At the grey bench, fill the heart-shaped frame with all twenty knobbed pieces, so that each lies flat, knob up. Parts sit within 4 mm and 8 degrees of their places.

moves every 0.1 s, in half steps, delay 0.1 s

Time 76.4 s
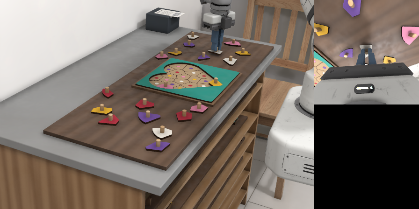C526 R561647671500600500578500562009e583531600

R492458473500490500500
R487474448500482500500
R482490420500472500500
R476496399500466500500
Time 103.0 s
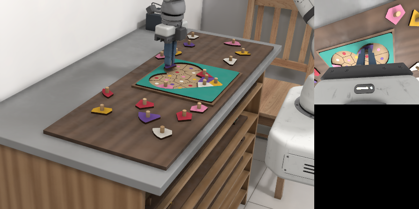C526 R519645627500600500561500580009e561520577

R500508500
R499508502
hold
R497502501
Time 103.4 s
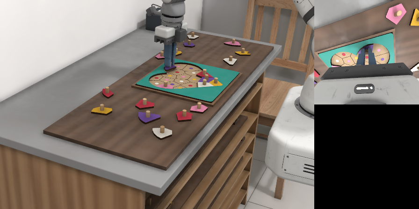C526 R518647628500600500561500579009e561520578

R497500501
hold
R500502500
R500502500
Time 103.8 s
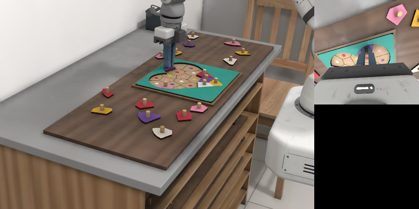C526 R518647628500600500561500579009e560521578

hold
hold
hold
R500500500500500500511
hold
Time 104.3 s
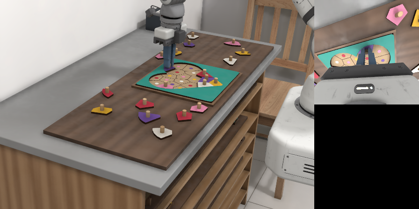C526 R518647628500600500561500579009e560521578

hold
hold
R500494500
R500482500
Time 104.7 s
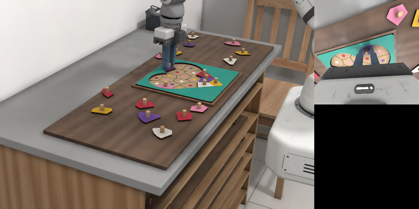C526 R518648628500600500561500579020e560521578

R503470502
R508462506500496500500
R519466518500486500500
R531478536500472500500
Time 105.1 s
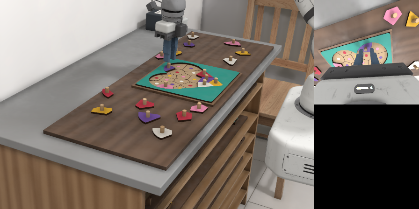C526 R519642628500600500560500580020e562519577

R548492557500458500500
R564500573499446497500
R575500585501436498500
R581500591500432500500
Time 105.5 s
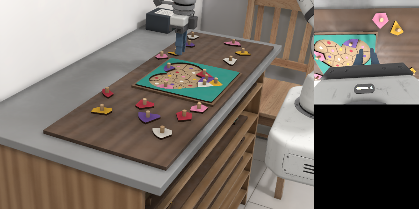C526 R529640640501600500533500595020e567519581

R581500594500430500500
R583500595501430498500
R581498594501428498500
R581498594501428498500
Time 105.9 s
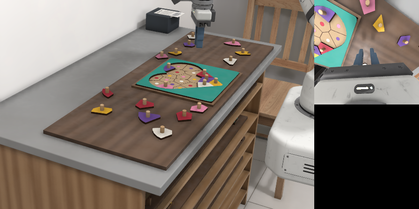C526 R546640659500600500485500599020e575523591

R581500594500428500500
R581500594502430501500
R582500592503430499500
R582498592501430498500
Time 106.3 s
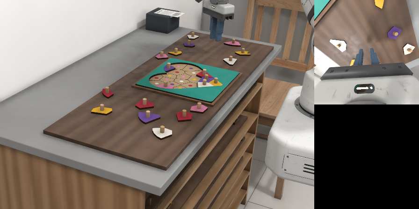C526 R560640675500600499445501584020e584531600

R577500586501434498500
R567504577500442500500
R548508557503456499500
R532510539501470498500
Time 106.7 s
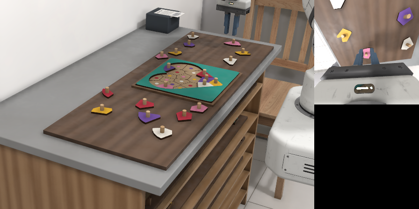C526 R575640692500600499414500552020e592542609

R518508520501484498500
R509504508500494500500
hold
hold
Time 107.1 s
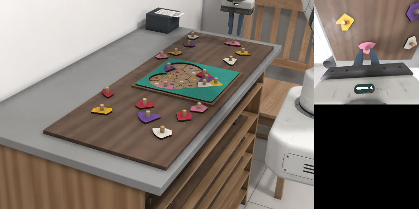C526 R580642698500600500408501539020e594548612

hold
R499512502
R499524504
R501536506
R502534504500500500489
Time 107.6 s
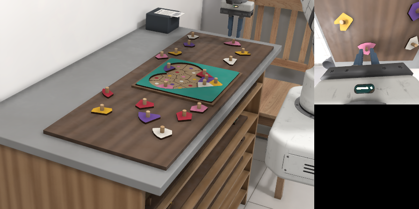C526 R580645698501600500408501539020e594549613

R502522501
R500510500
hold
hold
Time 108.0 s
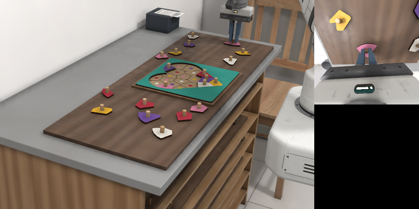C526 R580649699500600500408501539010e594552614

R500502500500500500497
hold
hold
R500490500
R499476497
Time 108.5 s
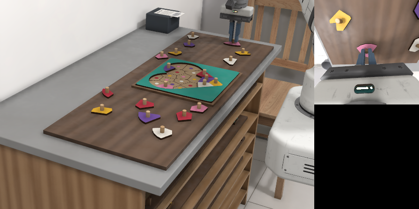C526 R580649699500600500408501539009e594552614

R498458496500502500500
R494448491500508500500
R482456480500524500500
R468472461500542500500
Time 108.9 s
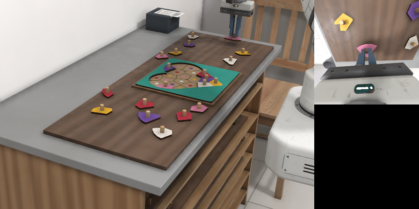C526 R579642698501600500409501541009e594548612

R451488440500564500500
R440494425500582500500
R432500415500594500500
R428500410499600502500
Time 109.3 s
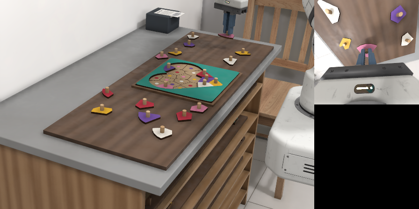C526 R571638687501600500432501573009e589537606

R426500406499602502500
R426500406499604502500
R425500408500604500500
R425500408500604500500
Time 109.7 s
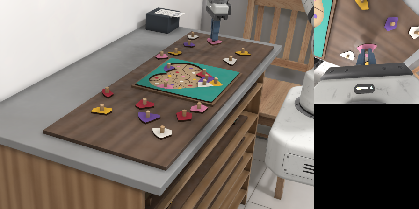C526 R556638669500600500495500600009e582527596

R425500408499604502500
R428500407499602502500
R428500410499600502500
R432500415499596502500
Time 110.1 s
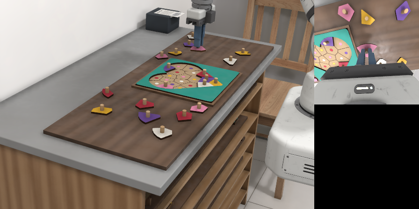C526 R541638651501600500561499579009e575520587

R442504429499582502500
R456512444499564502500
R473522465500540500500
R486528481500522500500
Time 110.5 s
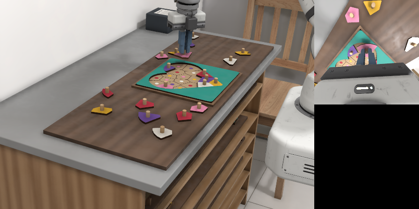C526 R529639636500600500594499534009e568517580

R495526494
R498520499499502502500
hold
hold
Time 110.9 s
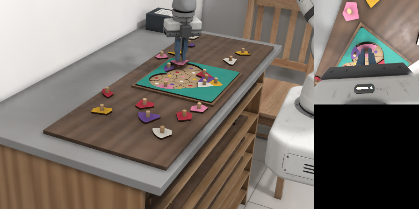C526 R527644634501600500597499524009e566519580

hold
hold
R498502499500496500500
R498506499500492500500
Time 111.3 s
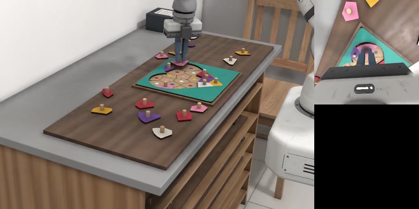C526 R527645634500600500597500525009e566519581

R498508499
R499508502
R496506502
R495504504
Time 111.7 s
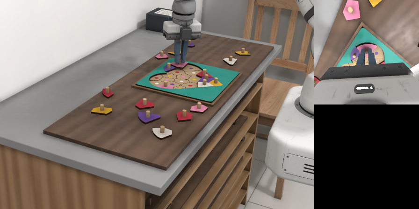C526 R527646634500600500596500528009e565520581

R496502502
hold
R499502502
hold
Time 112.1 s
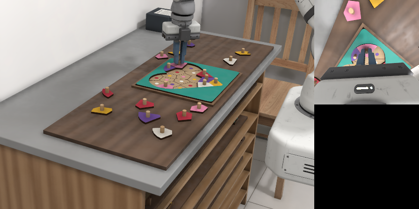C526 R526647634500600500596500528009e565521582

R500502500
hold
hold
R500500500500500500511
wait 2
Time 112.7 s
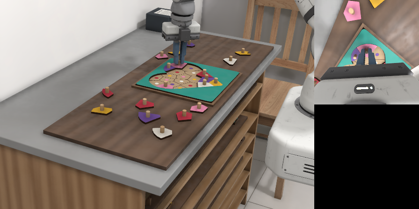C526 R526647634500600500596500528009e565521582

hold
R500494500
R500484500
R499470497500496500500
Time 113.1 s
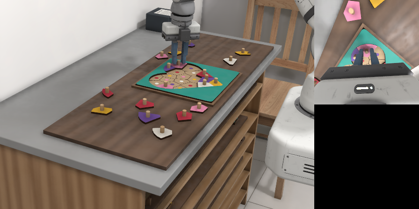C526 R526647634500600500596500528020e565521582

R498462492500492500500
R496468478500480500500
R491482460500462500500
R484494438500440500500
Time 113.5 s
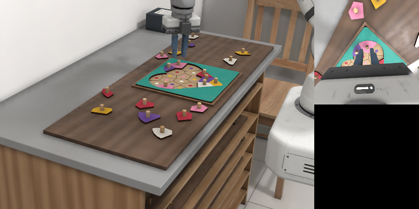C526 R526641633500600500594500534020e566517578

R477498417500420500500
R474500403499406497500
R474500396501400498500
R473500394500396500500
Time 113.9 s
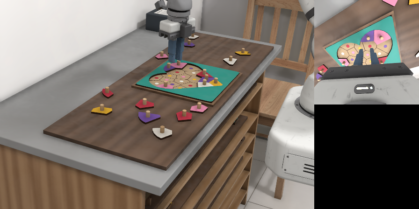C526 R522640617500600500566500575020e564512570

R474500393500396500500
R473500394498396499500
R473502394498396499500
R473500394498396499500
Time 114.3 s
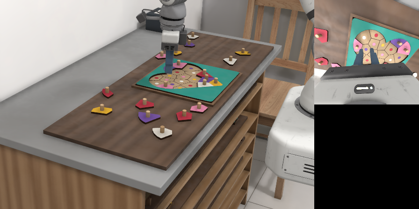C526 R516640596501600501500499600020e562508559

R474500393500396500500
R473500394500396500500
R473500394500396500500
R473500394498398499500
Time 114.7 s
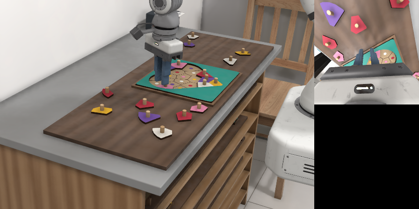C526 R511640578500600501441500581020e559505549

R473500394498398499500
R474500403497404501500
R478502415499416502500
R483506436499436502500
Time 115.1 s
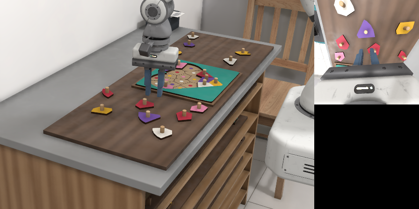C526 R505640555501600500401501515020e556504538

R489508456500458500500
R494508477498478499500
hold
R501500498500498500500
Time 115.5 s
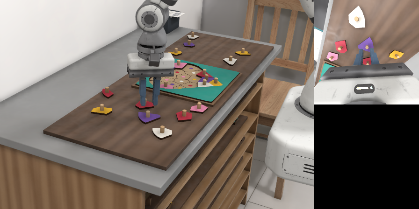C526 R503642545501600500402501481020e554505533

hold
hold
R500512500
R498526499
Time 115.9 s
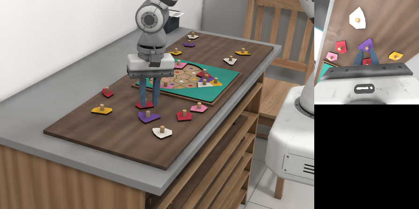C526 R503642544501600500402501480020e553505533

R498536499
R498534499499500502489
R500522500
R500510500
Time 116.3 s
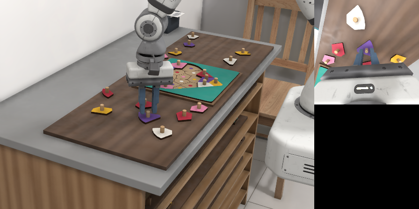C526 R503648544501600500402501480019e549508534

hold
R500502500500500500497
hold
hold
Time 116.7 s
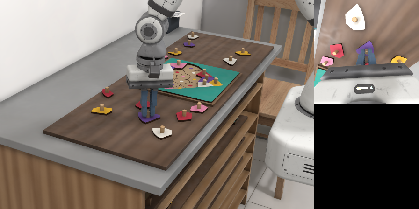C526 R503649544500600500402500480009e548509534

R500490500
R502478501
R502460504500504500500
R505450511500510500500
R510458528500526500500
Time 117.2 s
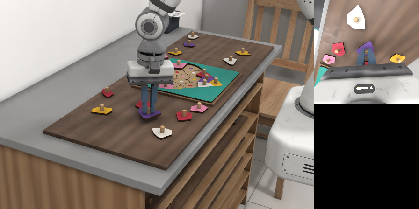C526 R503645544500600500402500481009e551507534

R520474550500544500500
R532490577500568500500
R539498599500588500500
R545500615500602500500
